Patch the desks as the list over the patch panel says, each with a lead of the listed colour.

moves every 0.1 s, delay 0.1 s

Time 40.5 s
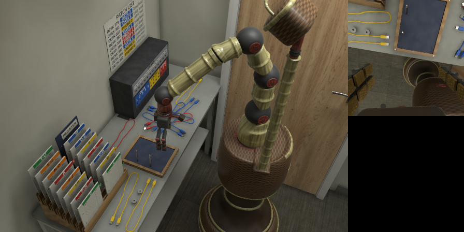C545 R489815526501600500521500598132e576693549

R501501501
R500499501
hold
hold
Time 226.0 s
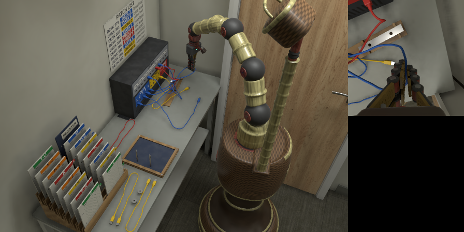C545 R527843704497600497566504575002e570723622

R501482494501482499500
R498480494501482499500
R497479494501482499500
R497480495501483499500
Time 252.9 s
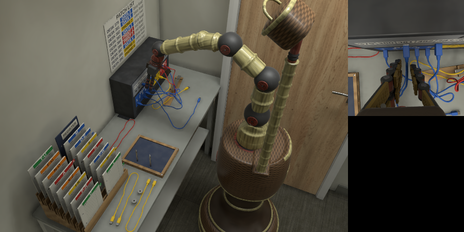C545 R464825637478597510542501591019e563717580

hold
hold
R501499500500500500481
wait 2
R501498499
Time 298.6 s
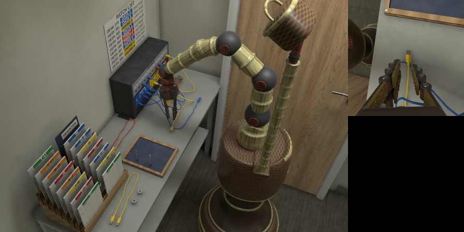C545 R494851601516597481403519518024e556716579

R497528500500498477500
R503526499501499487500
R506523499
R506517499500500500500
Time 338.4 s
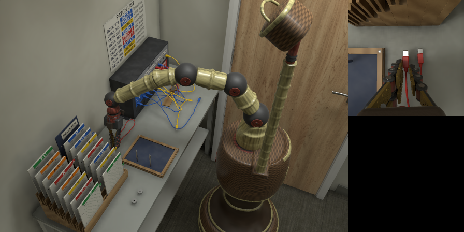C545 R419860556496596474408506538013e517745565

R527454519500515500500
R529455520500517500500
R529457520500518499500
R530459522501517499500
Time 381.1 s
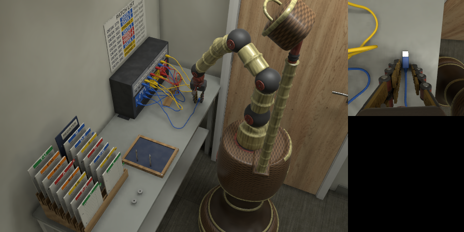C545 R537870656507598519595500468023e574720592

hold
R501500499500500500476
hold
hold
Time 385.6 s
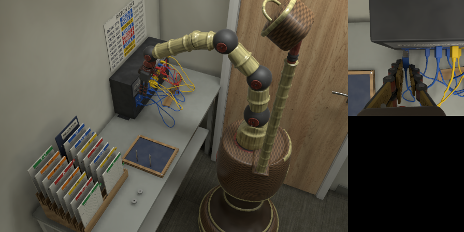C545 R455824622481598508539500592012e557712577

hold
hold
R501498500499500497500
R501498501497500493500
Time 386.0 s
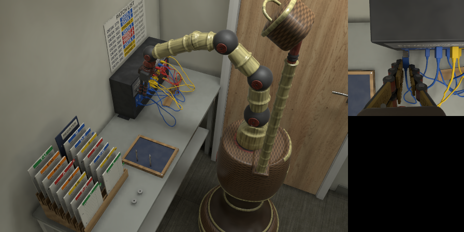C545 R455824622481598508540500592012e557712577

R500499502495500488500
R498500502493500484500
R497500502493500484500
R497500502495500487500
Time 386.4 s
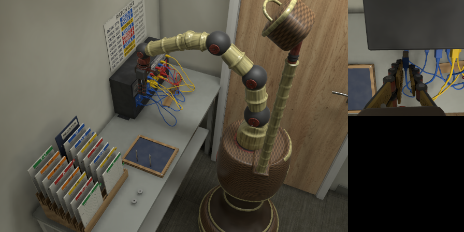C545 R455823622497600501539500592012e547717581

R498499502497500493500
R499498501
hold
R500497500500500500500
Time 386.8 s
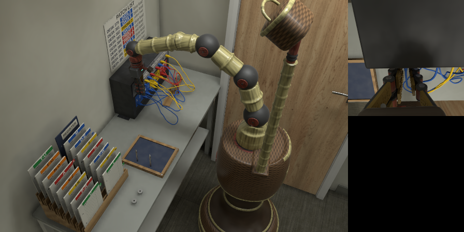C545 R453824623510599496539500592012e539722585

hold
hold
hold
hold
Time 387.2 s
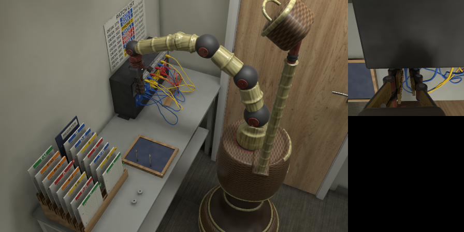C545 R453824623510599495539500592012e538723585

hold
hold
hold
R501498500500500501500
hold
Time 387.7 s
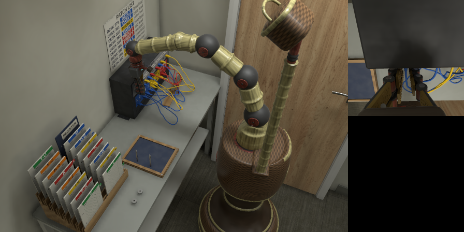C545 R453824623510599496539500592012e538722585

R500498501501500501500
R499499501
R499499500
R499498500500500501500
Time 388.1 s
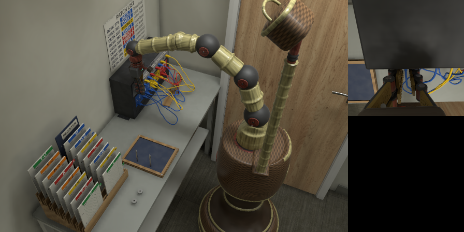C545 R452824624509600496539500592013e538722585

R498499501
R497499501
R496499502501500502500
hold
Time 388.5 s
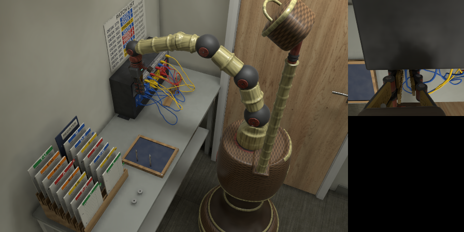C545 R452824624509600496539500592012e538723586

hold
R500499500
R503499499
R504499498499499499500
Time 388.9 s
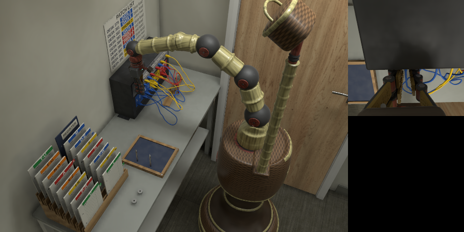C545 R452824624508600497540500592012e538722585

R504499498498500497500
R502499500499500498500
R502497500
hold
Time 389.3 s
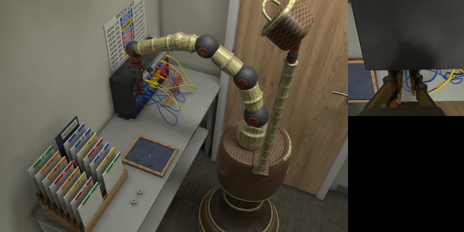C545 R452824624510599495539500592012e538723585

hold
hold
hold
R500499500500500499500
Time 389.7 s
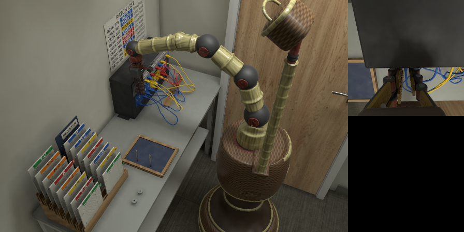C545 R453824623510599496539500592012e538722585

R499499500
R498499500
R499498501
R498498501
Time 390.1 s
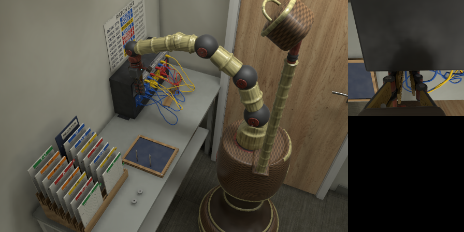C545 R452824624511599495539500592012e537723586

R498499501
R497499502501500501500
R496500502501500502500
R495500503
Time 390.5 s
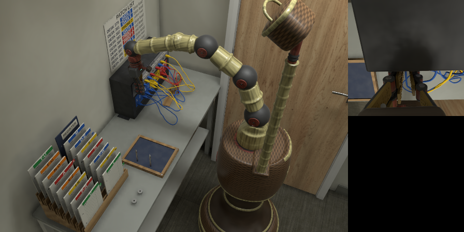C545 R452824624511599496539500592012e536724586

R495499503
hold
hold
hold
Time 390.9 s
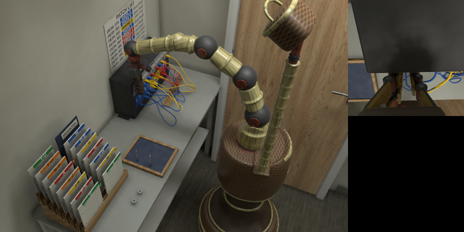C545 R452824624512599495539500592013e535725586

hold
hold
hold
hold
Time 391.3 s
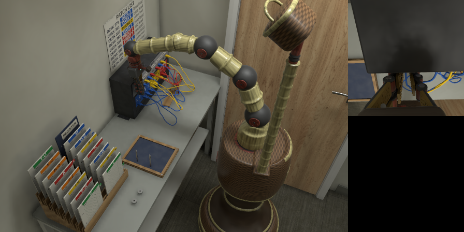C545 R452824624512599495540500592013e535725586

hold
hold
hold
R497498502500500501500
R499497501500500500500
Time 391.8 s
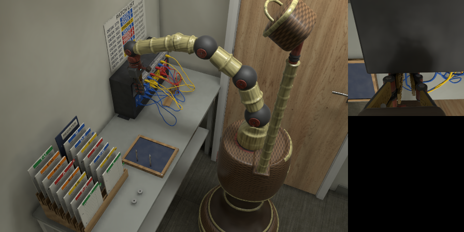C545 R452824624512599495540500592013e535725586

R500496500
R500496500
hold
R499495501
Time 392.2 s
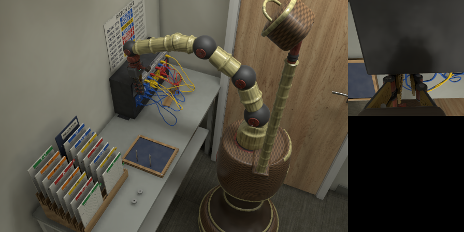C545 R452824624513599495540499592012e535725586

R498495501
R497496501
R497497502
R496498502
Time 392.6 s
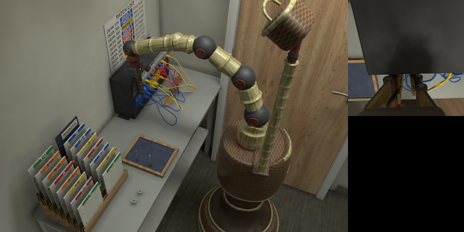C545 R451824624513599495540499592012e535725586

R496498502
hold
hold
R498498501501500503500
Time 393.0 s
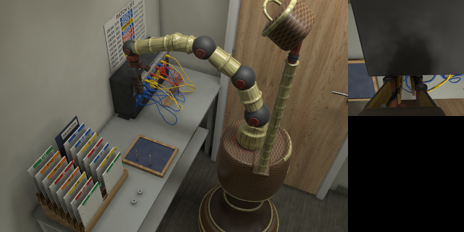C545 R451824624513599495540500592012e534725587

R499498501502500504500
R499498501503500506500
R499497501503500507500
R498497501504500507500
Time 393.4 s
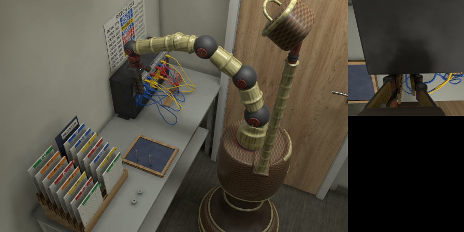C545 R451824624510599496540499592012e537723586

R498497501504500507500
R498497501503500507500
R497497501503500506500
R497498501502500504500
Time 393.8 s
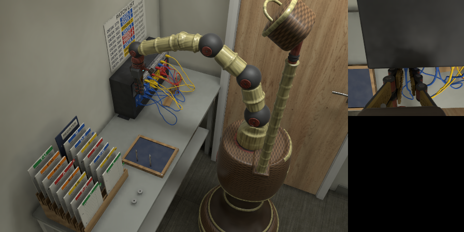C545 R451824624501600501540499592012e542720584

R496498502
hold
hold
R497497501
R497496501
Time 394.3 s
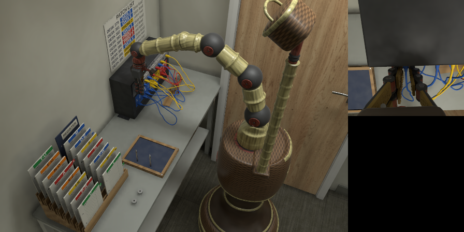C545 R451824624499600501540499592012e542720583

R497495501
R497494501
R496494502
R495494502
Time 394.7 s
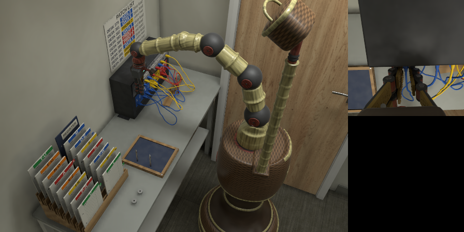C545 R451824624500600501540499592012e543719583

R494494503
R494496503
hold
hold
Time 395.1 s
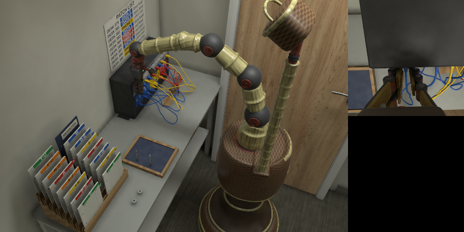C545 R451823624500600501540499592012e542720583

hold
hold
R495497503501500503500
R493497503
R492497504502500504500
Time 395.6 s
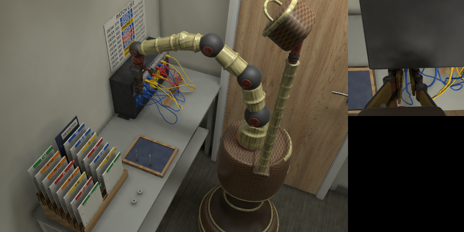C545 R450823624499600501540499592012e542720583

R491497504
hold
hold
R494498503
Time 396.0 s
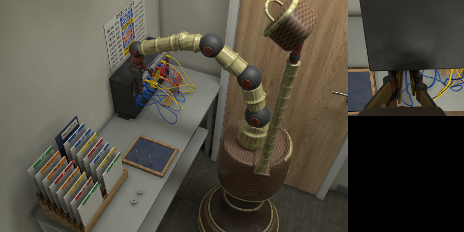C545 R450823625499600502540499591012e541720584

R496498502501499502500
R497499501500500501500
R498499501500500500500
hold
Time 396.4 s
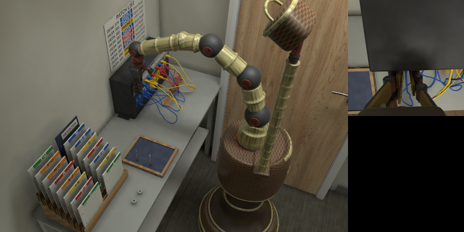C545 R450823625500600502540499592012e541720584

hold
R499499500500500501500
R500499500
hold
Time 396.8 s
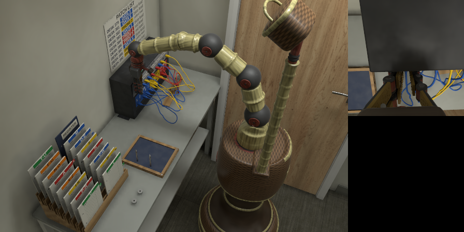C545 R450823625500600502540498592012e541720584

hold
R500499500500500500511
hold
hold
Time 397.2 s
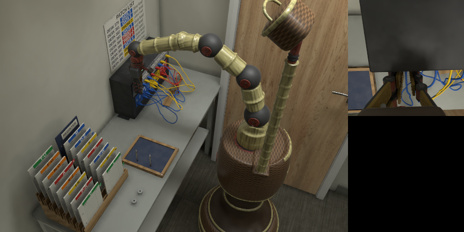C545 R450823625501600502540498592012e541720584

hold
R501499499
hold
hold
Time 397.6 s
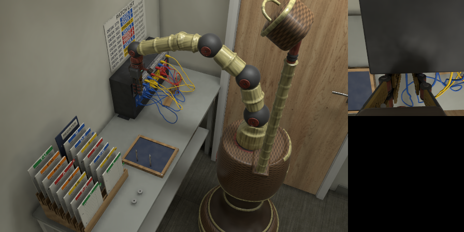C545 R449824625501600502540498592024e541720583

hold
R502496500
R504490499
R511481497
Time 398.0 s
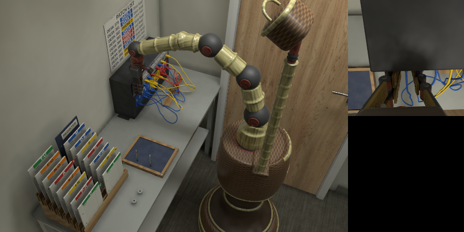C545 R450823625500600502540498592024e541720583

R520473496500500501500
R531469498
R540470502500500501500
R534479504
